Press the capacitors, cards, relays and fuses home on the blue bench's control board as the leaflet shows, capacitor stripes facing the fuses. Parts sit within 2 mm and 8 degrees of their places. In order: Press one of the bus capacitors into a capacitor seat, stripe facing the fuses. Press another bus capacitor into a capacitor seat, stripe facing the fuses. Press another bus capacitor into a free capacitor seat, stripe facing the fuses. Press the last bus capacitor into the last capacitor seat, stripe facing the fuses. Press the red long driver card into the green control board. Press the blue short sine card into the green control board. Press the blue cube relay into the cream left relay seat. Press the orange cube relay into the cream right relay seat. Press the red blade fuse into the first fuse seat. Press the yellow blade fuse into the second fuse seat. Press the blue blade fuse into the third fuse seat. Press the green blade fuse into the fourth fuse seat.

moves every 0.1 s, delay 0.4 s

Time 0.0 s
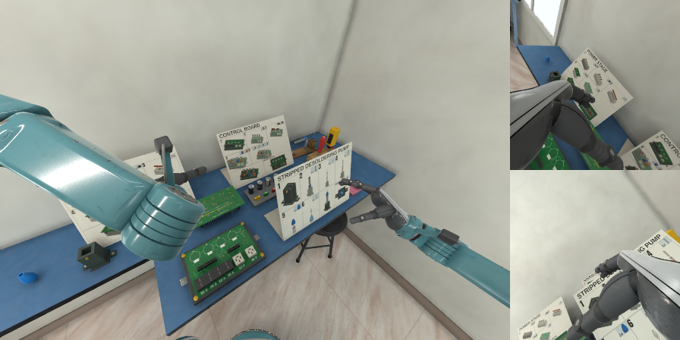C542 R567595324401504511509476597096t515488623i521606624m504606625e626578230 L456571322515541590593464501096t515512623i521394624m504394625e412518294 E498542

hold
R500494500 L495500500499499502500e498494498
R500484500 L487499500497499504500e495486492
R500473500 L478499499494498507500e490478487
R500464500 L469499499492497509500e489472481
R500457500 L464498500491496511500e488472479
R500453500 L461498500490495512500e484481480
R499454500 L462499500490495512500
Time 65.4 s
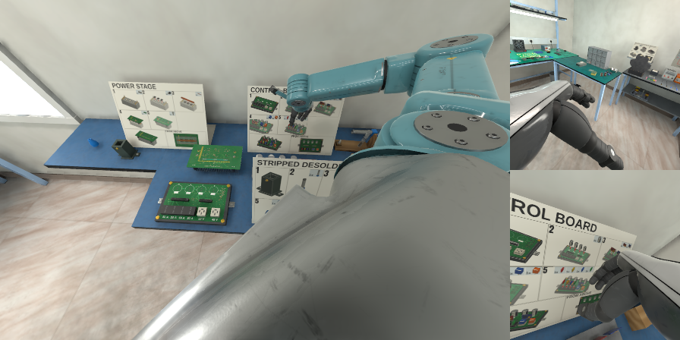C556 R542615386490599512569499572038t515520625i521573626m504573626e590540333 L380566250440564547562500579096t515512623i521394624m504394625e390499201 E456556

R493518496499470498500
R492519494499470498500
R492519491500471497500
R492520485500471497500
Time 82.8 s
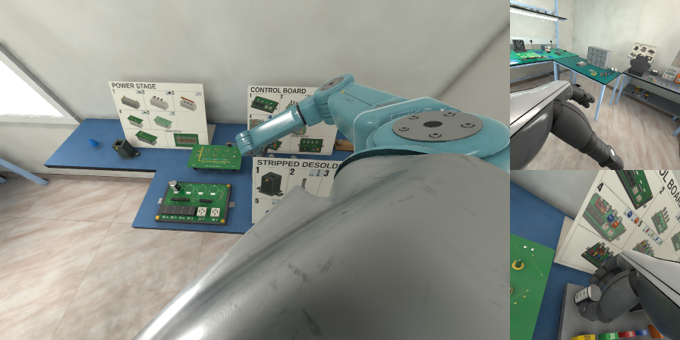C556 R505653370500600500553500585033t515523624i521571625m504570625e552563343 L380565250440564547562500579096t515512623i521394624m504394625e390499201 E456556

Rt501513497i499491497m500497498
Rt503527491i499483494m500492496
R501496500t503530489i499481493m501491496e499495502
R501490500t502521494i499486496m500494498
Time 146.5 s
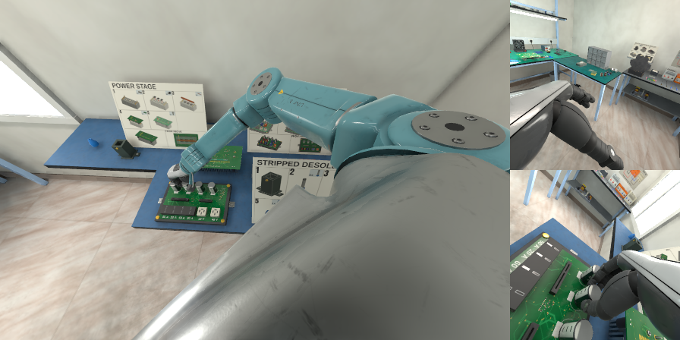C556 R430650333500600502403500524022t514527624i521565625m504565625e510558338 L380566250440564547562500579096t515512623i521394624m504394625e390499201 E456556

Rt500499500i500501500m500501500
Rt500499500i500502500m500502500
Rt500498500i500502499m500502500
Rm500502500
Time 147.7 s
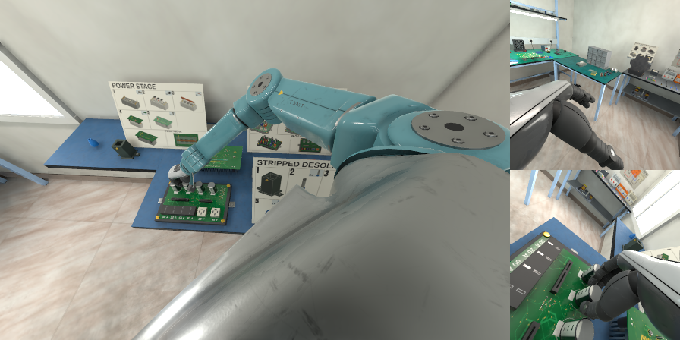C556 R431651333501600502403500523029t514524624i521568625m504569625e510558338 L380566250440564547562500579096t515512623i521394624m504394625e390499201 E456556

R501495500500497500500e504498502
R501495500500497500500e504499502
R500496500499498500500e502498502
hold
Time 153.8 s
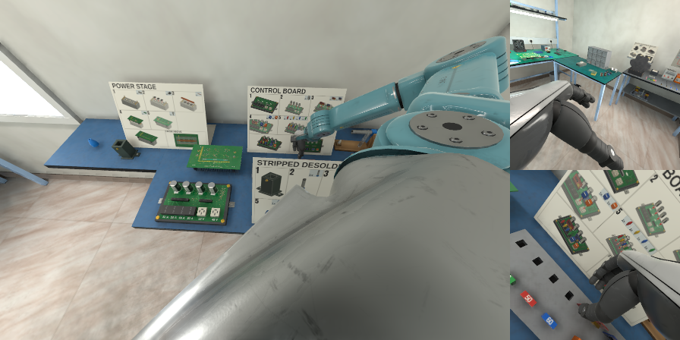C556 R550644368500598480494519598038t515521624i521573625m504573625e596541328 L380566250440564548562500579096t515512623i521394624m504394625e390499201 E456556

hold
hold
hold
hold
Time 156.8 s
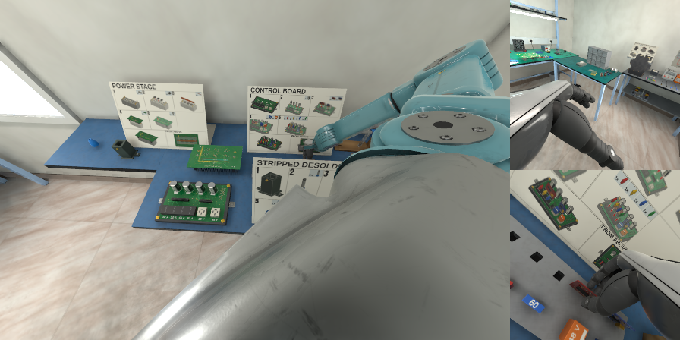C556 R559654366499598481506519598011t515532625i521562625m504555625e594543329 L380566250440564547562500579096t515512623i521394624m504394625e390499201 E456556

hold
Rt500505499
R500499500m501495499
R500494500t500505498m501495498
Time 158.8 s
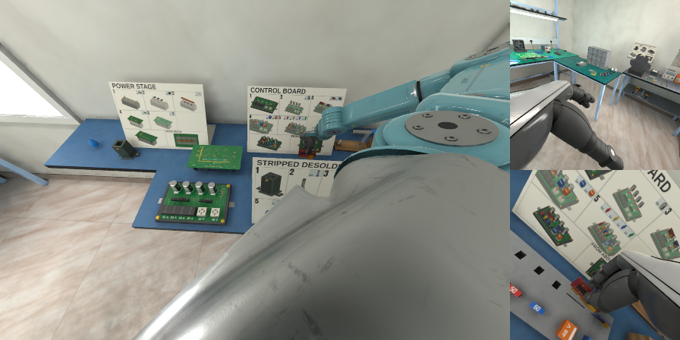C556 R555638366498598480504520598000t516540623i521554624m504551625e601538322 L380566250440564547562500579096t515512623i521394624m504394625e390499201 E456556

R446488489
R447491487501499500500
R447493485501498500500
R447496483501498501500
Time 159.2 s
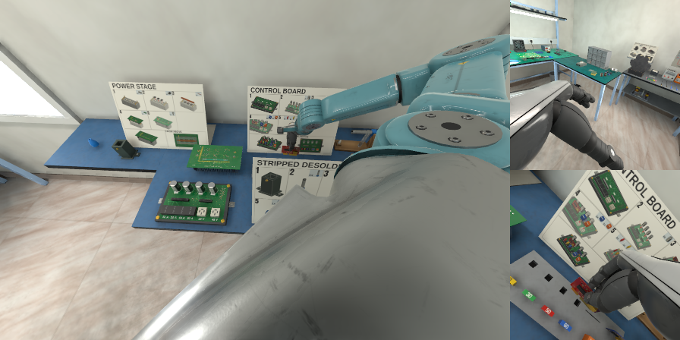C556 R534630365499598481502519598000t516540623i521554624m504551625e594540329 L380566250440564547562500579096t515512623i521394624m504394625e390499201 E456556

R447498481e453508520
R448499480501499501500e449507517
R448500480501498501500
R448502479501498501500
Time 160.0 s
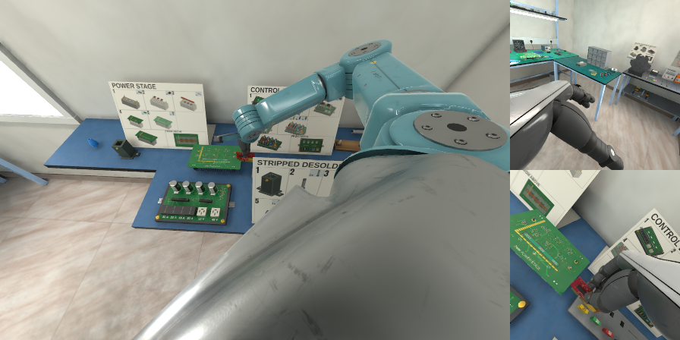C556 R488625351498599483497516599000t516540623i521554624m504551625e558548347 L380566250440564547562500579096t515512623i521394624m504394625e390499201 E456556

R450509477501498501500
R450511476501498501500
R451513476501498501500
R452515477502498501500
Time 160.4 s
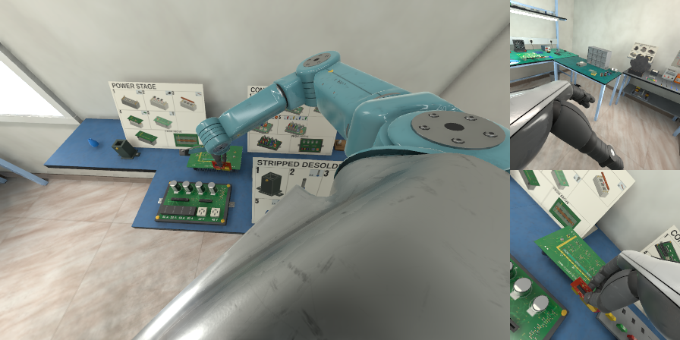C556 R466627341497599485495515599000t516540623i520554624m504551625e535553347 L380566250440564547562500579096t515512623i521394624m504394625e390499201 E456556

R453517477502498501500
R457517479501498501500
R464517482501498501500t499506498
R478519489501498501500
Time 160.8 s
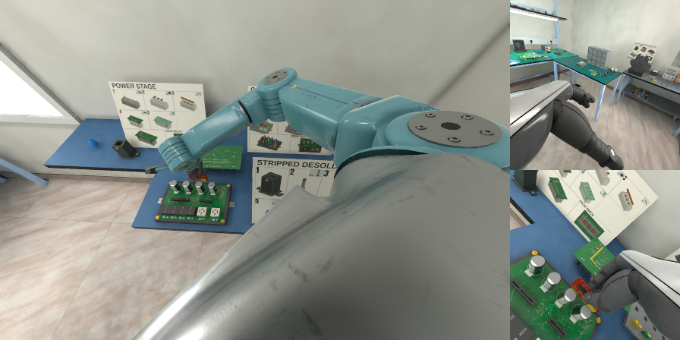C556 R445632331497599486492514599000t516540623i520554624m504551625e513559339 L380566250440564547562500579096t515512623i521394624m504394625e390499201 E456556

R491519496
R498513501
R500505501
hold
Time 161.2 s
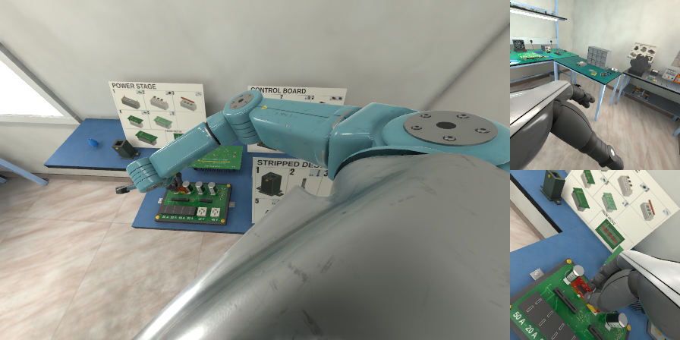C556 R426639322497599487489513599000t516540623i520554624m504551625e496564326 L380566250440564547562500579096t515512623i521394624m504394625e390499201 E456556

hold
hold
hold
R500503500
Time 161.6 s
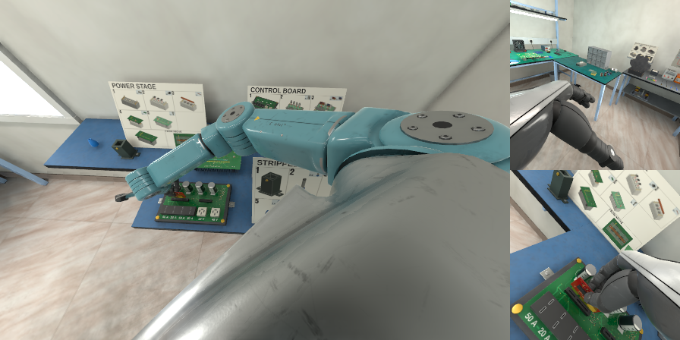C556 R424645321497599488488512599000t515540623i520554624m504551625e494567322 L380566250440564547562500579096t515512623i521394624m504394625e390499201 E456556

R500506500500499499500
R501506499
R501505499
R500505500
R500504501
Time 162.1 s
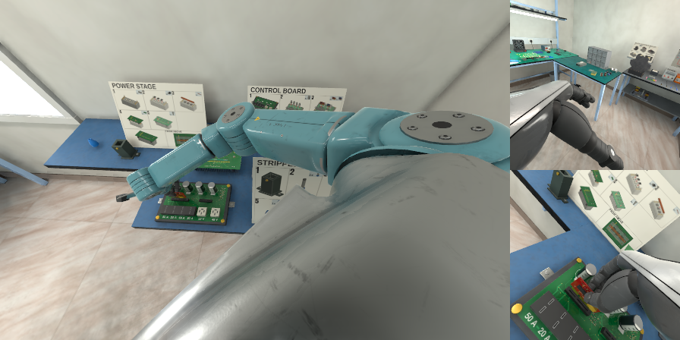C556 R424646321497599488488512599000t515540623i520554624m504551625e494567322 L380566250440564547562500579096t515512623i521394624m504394625e390499201 E456556

hold
R500502500
hold
hold
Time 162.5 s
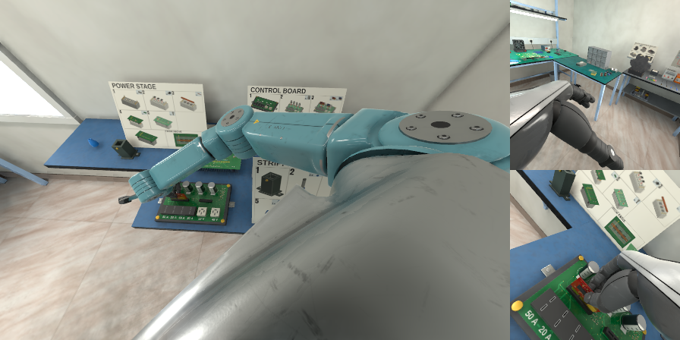C556 R424648321498599488487512598000t515540623i520554624m504551625e493568321 L380566250440564547562500579096t515512623i521394624m504394625e390499201 E456556

Rt499508498i500494498m501495498
Rt500516494i500489495m501493496
R500503500t501520491i500487494m501492495
R500505500t501521491m501492495
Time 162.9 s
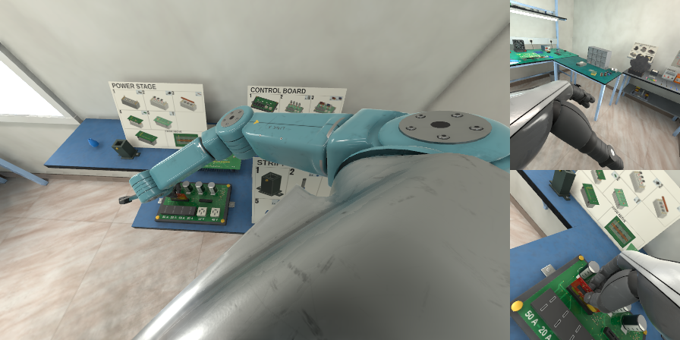C556 R424648321498599488487512598000t515540623i520554624m504551625e493568320 L380566250440564547562500579096t515512623i521394624m504394625e390499201 E456556

R500507500
R500508500m500492496
R500509500
R500510500
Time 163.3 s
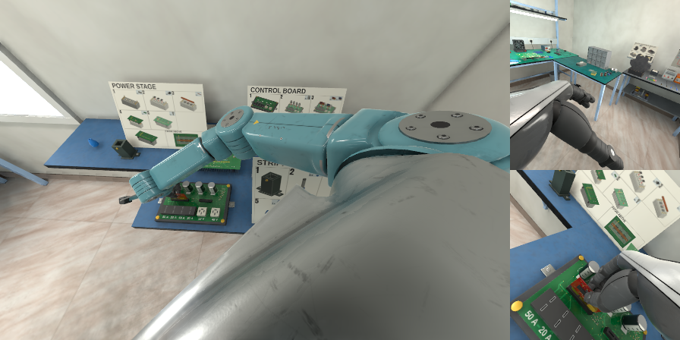C556 R424648321498599488487512598000t515540623i521553623m504550624e493568320 L380566250440564547562500579096t515512623i521394624m504394625e390499201 E456556

hold
hold
hold
R500503500
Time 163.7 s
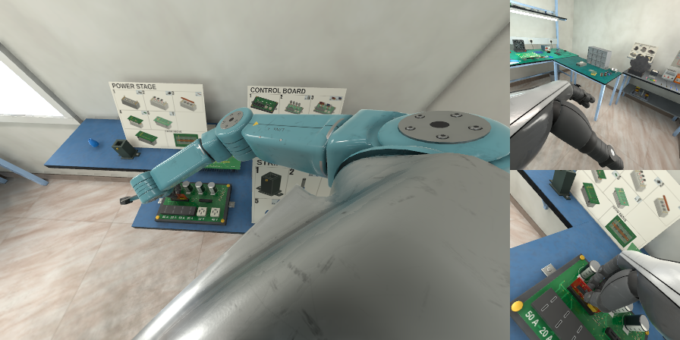C556 R424649322497599488487512598000t516540623i522553623m504550624e493569320 L380566250440564548562500579096t515512623i521394624m504394625e390499201 E456556

R500501500
R500500500
R500499500
hold
hold
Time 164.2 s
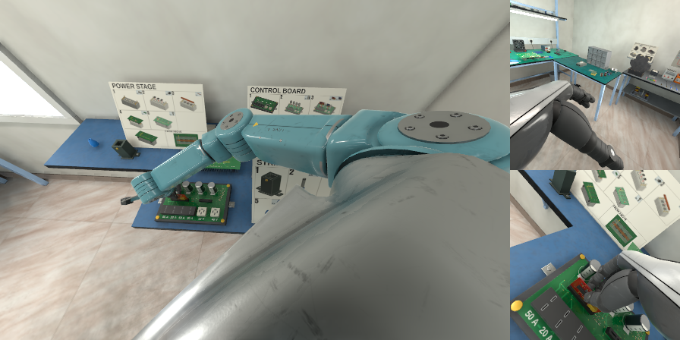C556 R424650321498599488487512598000t516540623i522553623m504550624e493569320 L380566250440564547562500579096t515512623i521394624m504394625e390499201 E456556

hold
Rt500516494i498490496m501494497
Rt500505498i499497499m500498499
R500499500t500499500i501500500m500501500
Rt500499500i501501500
Rt500499500i501502500m500502500
Rt500498500i500502500m500502500
Rt500494500i500506500m500507500
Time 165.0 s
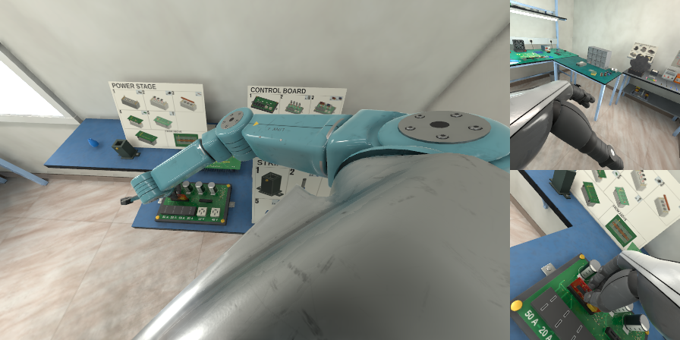C556 R424649321498599488487512598000t516540624i521553624m504551625e493569320 L380566250440564547562500579096t515512623i521394624m504394625e390499201 E456556

Rt499493500i499507501m500509500
Rt499495500
Ri499502501m500505501
R500498500
R500489500
R501480501500501500500t500499501
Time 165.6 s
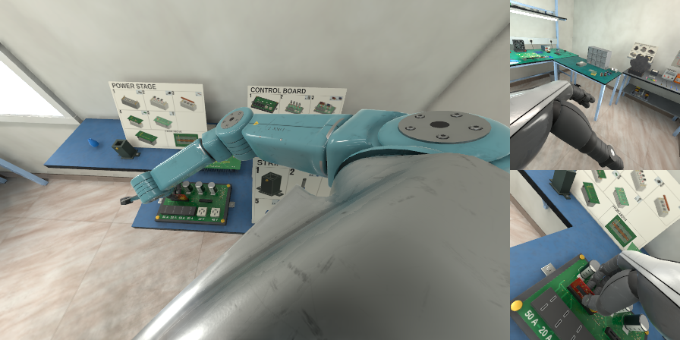C556 R424649321498599488487512598010t516534624i522560624m504558625e493569320 L380566250440564547562500579096t515512623i521394624m504394625e390499201 E456556

R509476507500508500500i500501500
R519476513499516500500
R531481522499520500500
R540486528499521500500
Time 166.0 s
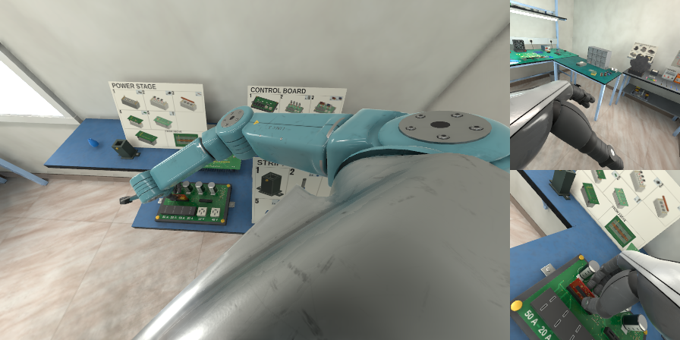C556 R424647321498599488487512598016t515531624i521562625m504563625e494568321 L380566250440564547562500579096t515512623i521394624m504394625e390499201 E456556

R545490531499521500500
R547492530499520500500
R548495528499520500500
R548496526499520499500
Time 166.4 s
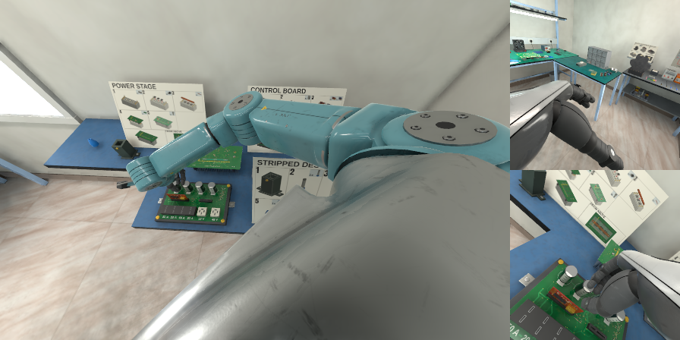C556 R432638327495599488506513599017t515530625i521563625m504563626e499563328 L380566250440564548562500579096t515512623i521394624m504394625e390499201 E456556

R550497524499520499500
R551498523500520499500
R551500520500521498500
R551501518499522498500
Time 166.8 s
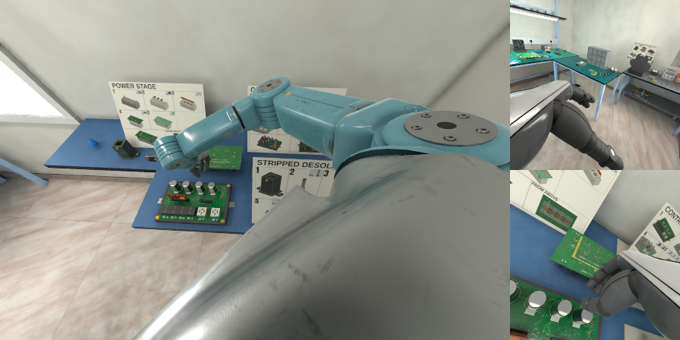C556 R451634339490599489536514592017t515530625i521563625m504563626e514561339 L380566250440564548562500579096t515512623i521394624m504394625e390499201 E456556

R552502516499522498500
R553503515499523497500
R554504513499524497500
R553505512499524497500
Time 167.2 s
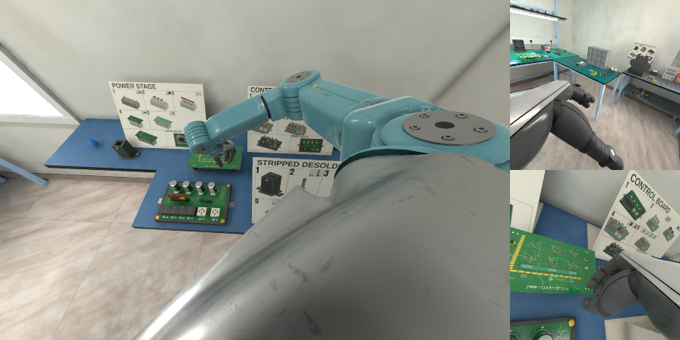C556 R473633349488599492562514577017t515530625i521563625m504563626e531560344 L380566250440564548562500579096t515512623i521394624m504394625e390499201 E456556

R553505511499525497500
R554506510499526497500
R554506509500527497500
R553506509500528497500
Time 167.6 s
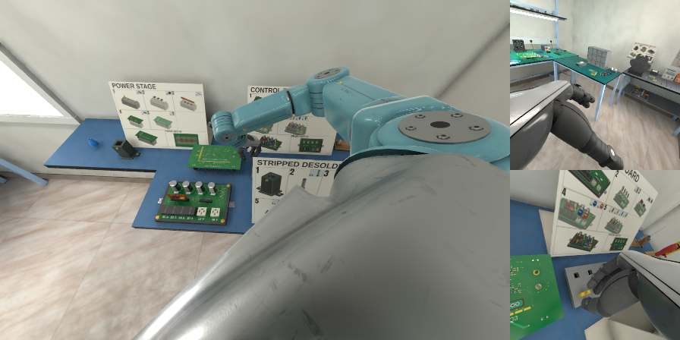C556 R496634356489599494585513551017t515530625i521563625m504563626e547559345 L380566250440564548562500579096t515512623i521394624m504394625e390499201 E456556

R551506507499529497500
R549506506499529497500
R546506506499529497500
R544506505499529498500
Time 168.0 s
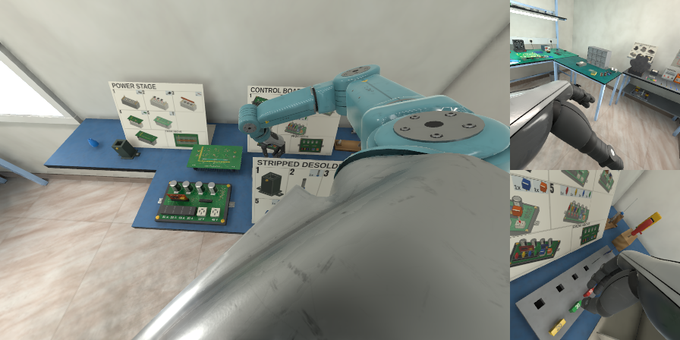C556 R520636360491600498598509515017t515530625i521563625m504563626e562557344 L380566250440564548562500579096t515512623i521394624m504394625e390499201 E456556

R540506504499529498500
R538505503499529498500
R536505502499529498500
R534505502500529498500
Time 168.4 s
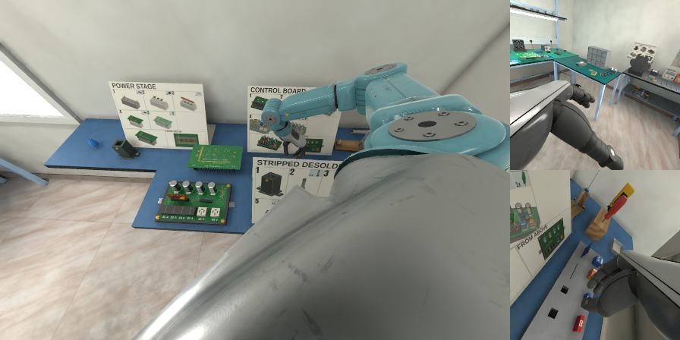C556 R541639363495600500596505471017t515530625i521563625m504563626e573555341 L380566250440564548562500579096t515512623i521394624m504394625e390499201 E456556

R532505502500529498500
R530505501499529499500
R528505501499529499500
R525505501500529499500
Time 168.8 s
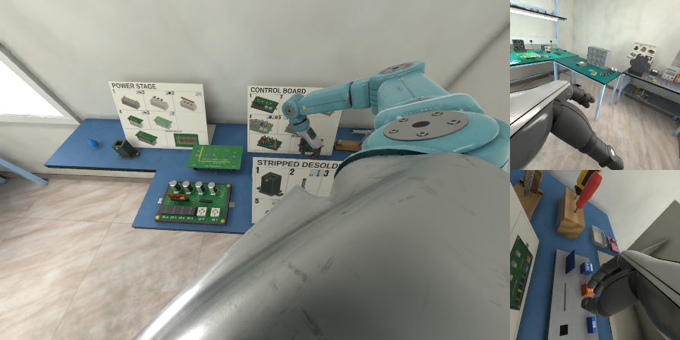C556 R558642364497600500574502433017t515530625i521563625m504563626e579553338 L380566250440564548562500579096t515512623i521394624m504394625e390499201 E456556

R522505500500528499500
R518504500500525500500
R512505500500520500500
R507505500500515500500
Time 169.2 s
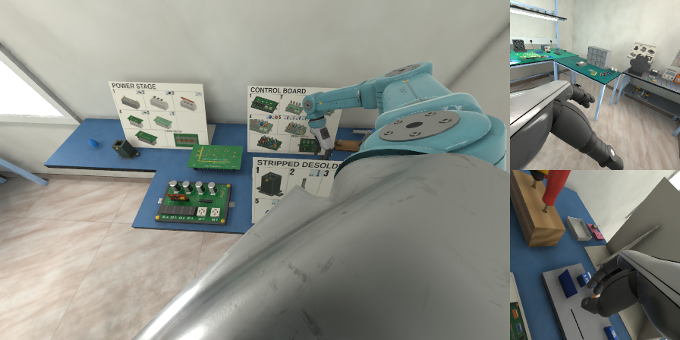C556 R571644365499600500538500408017t515530625i521563625m504563626e582553336 L380566250440564548562500579096t515512623i521394624m504394625e390499201 E456556

R503504500500508500500
hold
hold
hold
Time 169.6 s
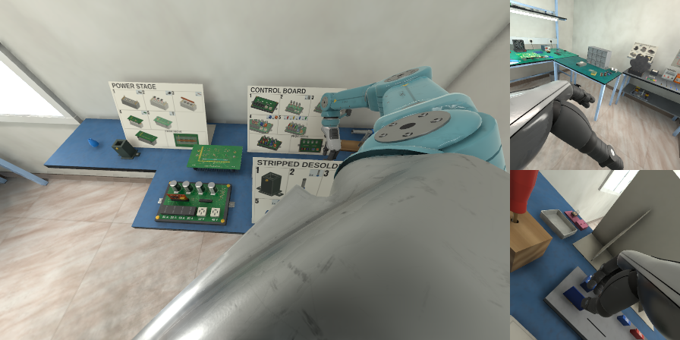C556 R579646365500600500502500400017t515530625i521563625m504563626e582555335 L380566250440564548562500579096t515512623i521394624m504394625e390499201 E456556

R500507500
R499513500
R498516499
R499514500
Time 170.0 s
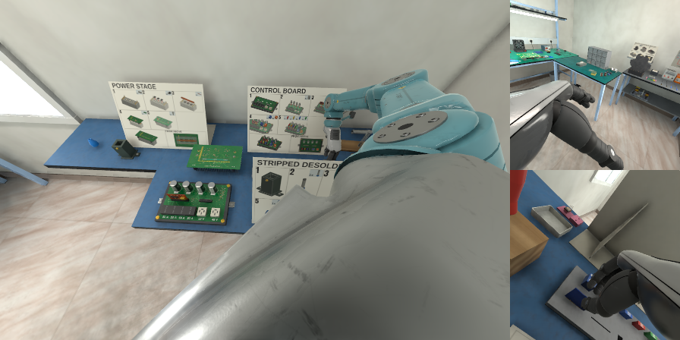C556 R580647365500600500494500400017t515530625i521563625m504563626e582556335 L380566250440564547562500579096t515512623i521394624m504394625e390499201 E456556

R500508500
hold
hold
hold
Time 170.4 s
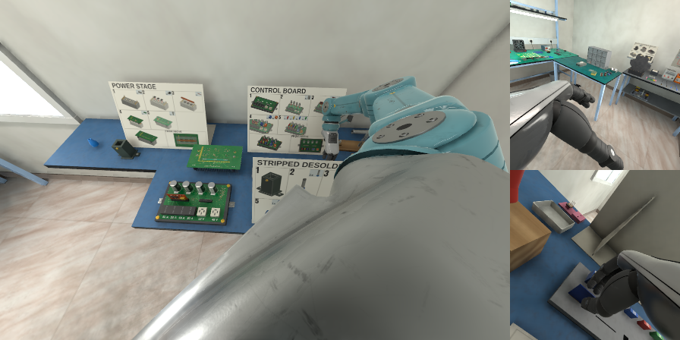C556 R579652365500600500495500400017t515530625i521563625m504563626e579560335 L380566250440564547562500579096t515512623i521394624m504394625e390499201 E456556

hold
R501500500
hold
hold
R500500501
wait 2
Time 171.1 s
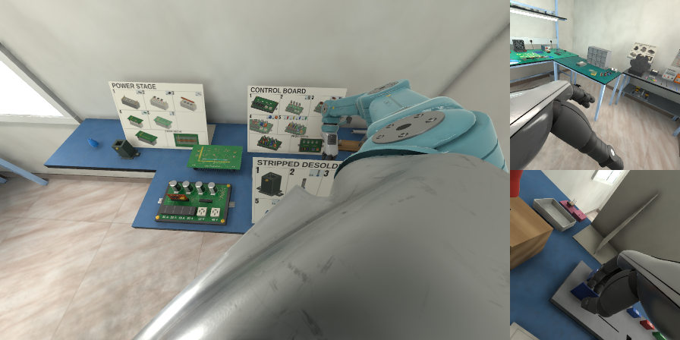C556 R579653365500600500495500400017t515530625i521563625m504563626e578562335 L380566250440564547562500579096t515512623i521394624m504394625e390499201 E456556

Rt500506500i500495500m500495500
hold
Rt500506500i500495500m500494500
Rt500506500i500495500m500494500
Rt500505500i500495500m500494500
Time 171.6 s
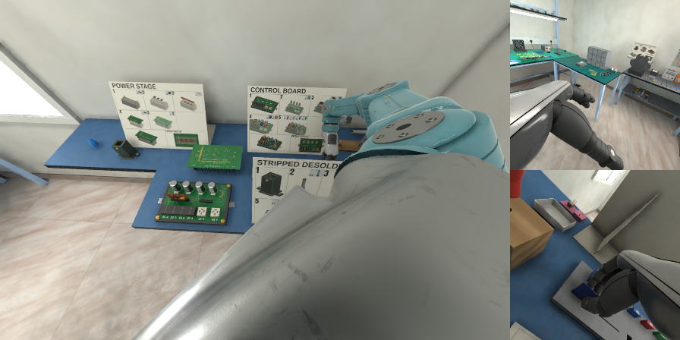C556 R580653365500600500495500400017t515530625i521563625m504563626e578562336 L380566250440564547562500579096t515512623i521394624m504394625e390499201 E456556

Rt500506500i500495500m500494500
R500498500t500503499i500498500m500498499
R500494500t501507498i500498499m500498498
R500489500t501511496i499496498m500497497
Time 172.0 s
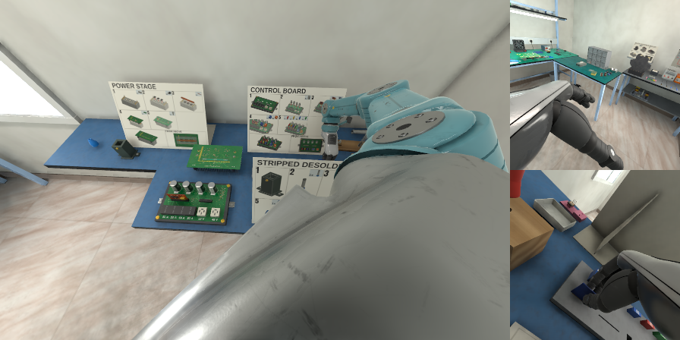C556 R580653365500600500495500400004t515537625i521557626m504556626e578562336 L380566250440564547562500579096t515512623i521394624m504394625e390499201 E456556

R500484500t501512495i499494497m500496497
R500482500t501511496m500496498
R500484500i500493497
R500488500
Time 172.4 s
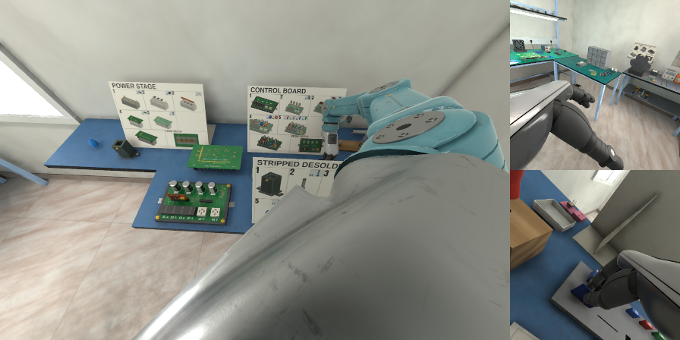C556 R580652365500600500495500400000t515539625i521554626m504554626e578561335 L380566250440564547562500579096t515512623i521394624m504394625e390499201 E456556

hold
hold
hold
R488499498
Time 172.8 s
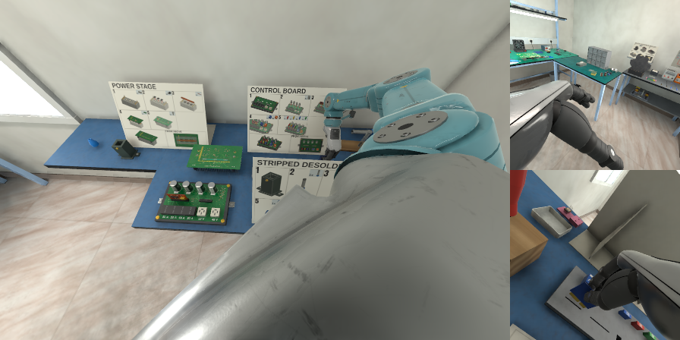C556 R580645365500600500495500400000t515541624i521553625m504553625e583555335 L380566250440564547562500579096t515512623i521394624m504394625e390499201 E456556

R476498497499500501500
R464497496498499502500
R455497494498499503500
R451496492497500503500
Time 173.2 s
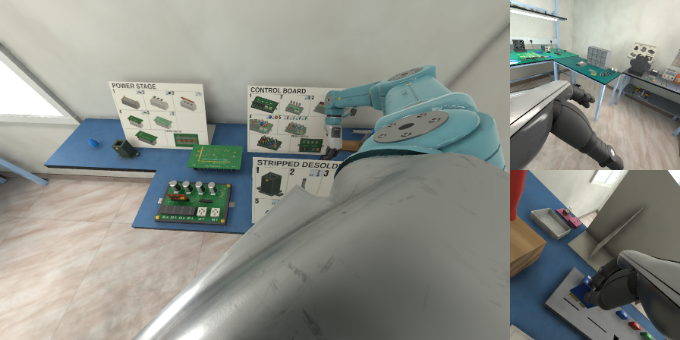C556 R580644365500600500495500400000t515541624i521553625m504553625e584554335 L380566250440564547562500579096t515512623i521394624m504394625e390499201 E456556

R450496490497500504500
R449497487496500504500e486503507
R449497485496500504500
R450496484495500505500
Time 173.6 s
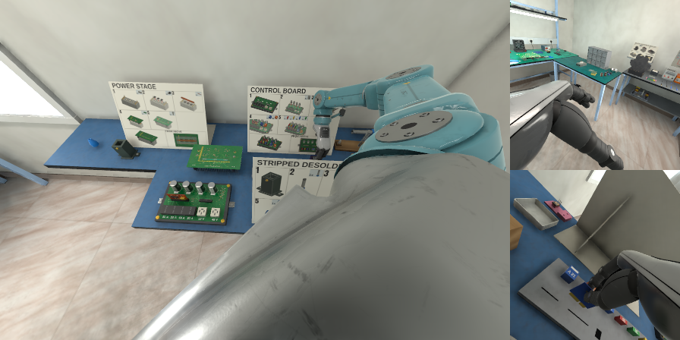C556 R565643363497600498496498400000t515541624i521553625m504553625e582554336 L380566250440564547562500579096t515512623i521394624m504394625e390499201 E456556

R452496483495500505500
R452497481495500505500
R451497480495500504500
R451497480495500504500
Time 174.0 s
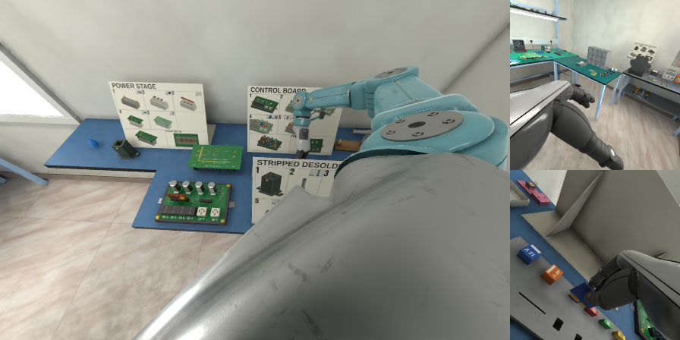C556 R543641357492599493496493400000t515541624i521553625m504553625e576556338 L380566250440564547562500579096t515512623i521394624m504394625e390499201 E456556

R452498480496500504500
R453498479497500503500
R452497479497500503500
R452497479
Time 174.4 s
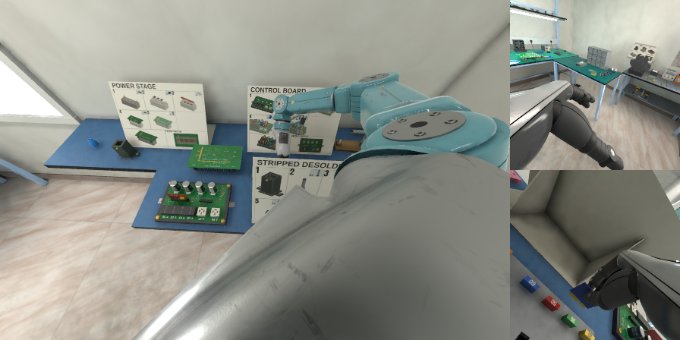C556 R522640349486598486497485401000t515541624i521553625m504553625e569560340 L380565250440564547562500579096t515512623i521394624m504394625e390499201 E456556

R452498479
R451499478
R451499478502499500500
R451498479503499499500
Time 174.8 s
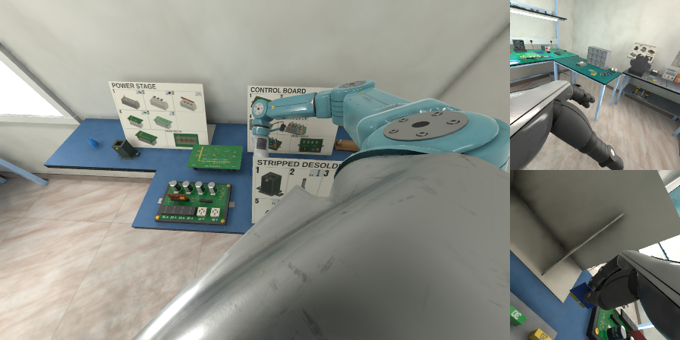C556 R500638340482596480498480402000t515541624i521553625m504553625e559565342 L380565250440564547562500579096t515512623i521394624m504394625e390499201 E456556

R451498479504500497500
R452499479505500496500
R455500480506500496500
R464503484506500497500
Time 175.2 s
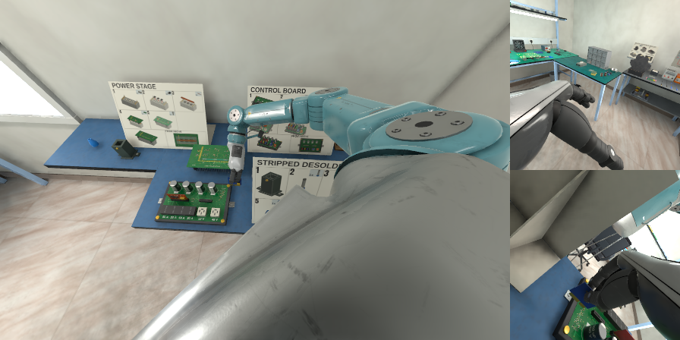C556 R479638331481596481499480402000t515541624i521553625m504553625e545569342 L380565250440564547562500579096t515512623i521394624m504394625e390499201 E456556

R474507489504500498500
R487514494t500511496i499494498m501497499
R496518498
R500513500
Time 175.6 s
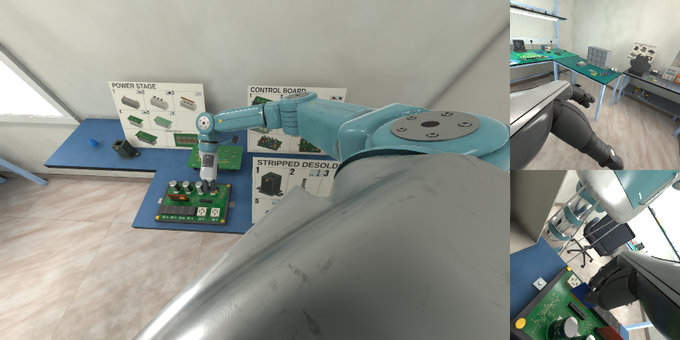C556 R459638322487598487498487401000t515541624i521553625m504553625e526570339 L380566250440564547562500579096t515512623i521394624m504394625e390499201 E456556

R500505500
hold
hold
R500503500500501501500
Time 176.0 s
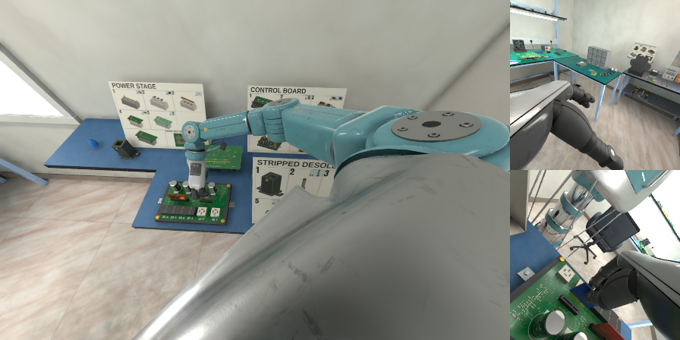C556 R452643319489599491498490400000t515541624i521553625m504554625e518572335 L380566250440564547562500579096t515512623i521394624m504394625e390499201 E456556

R500505500499501502500
R499506500499501502500
R499506500
R500506500
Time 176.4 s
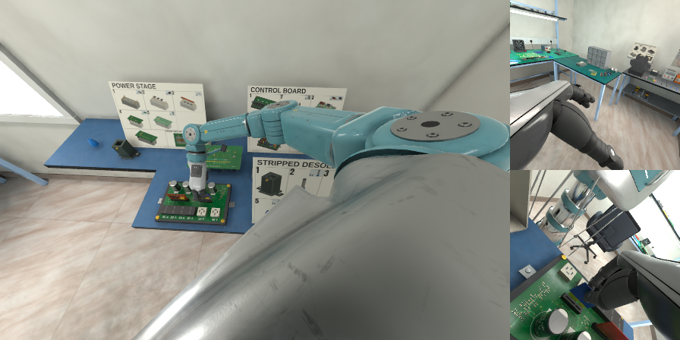C556 R452644319489599491498490400000t515541624i521553625m505554625e517572334 L380566250440564547562500579096t515512623i521394624m504394625e390499201 E456556

R500505500
R500504500
hold
hold
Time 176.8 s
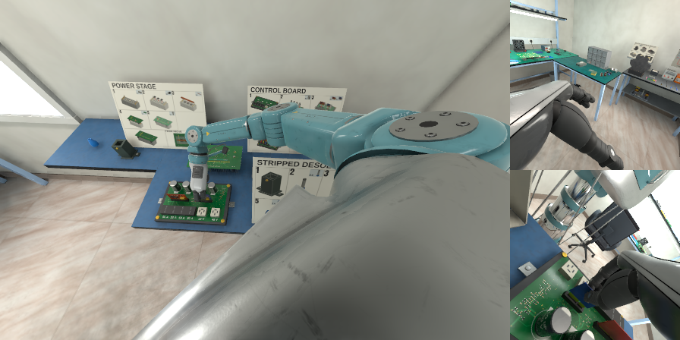C556 R451646319486599490497489401000t515541624i521553625m505554625e518574334 L380565250440564547562500579096t515512623i521394624m504394625e390499201 E456556

Rt501514495i499492497m500496499
Rt502522491i499487494m500493497
R501504501t502526488i499484492m500492496
R501506501m500491496
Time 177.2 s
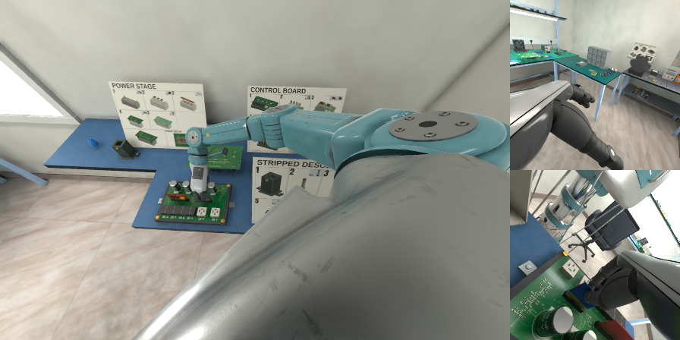C556 R451647319486599490497489401000t515541624i521553625m505553625e517574333 L380566250440564547562500579096t515512623i521394624m504394625e390499201 E456556

R501507501i497485493
R501508501t502526488m500492497
R501510501
R502510501
R502509501
hold
